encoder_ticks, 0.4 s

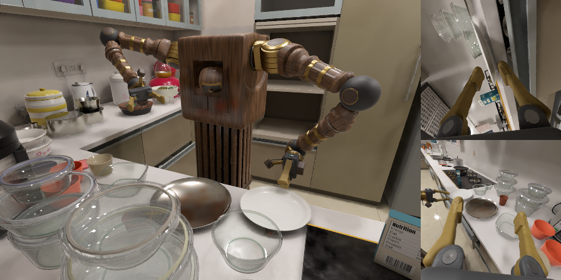R joints 127 58 17 143 104 -36 -21, 366 -111 243, 50 85 -15, 85 -52 -13, 100. L joints 67 62 18 123 -60 103 54, 284 379 20, 97 9 -22, -22 -1 -97, 30. Torso joints 430. Camera 900 533 421, -76 -53 -38, -56 83 -2
3489,2703,2240,3671,3236,1637,1806,100,2816,2757,2251,3446,1367,3218,2662,30,430

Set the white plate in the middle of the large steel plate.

3489,2703,2240,3671,3236,1637,1806,100,2827,2744,2267,3422,1395,3193,2677,22,430
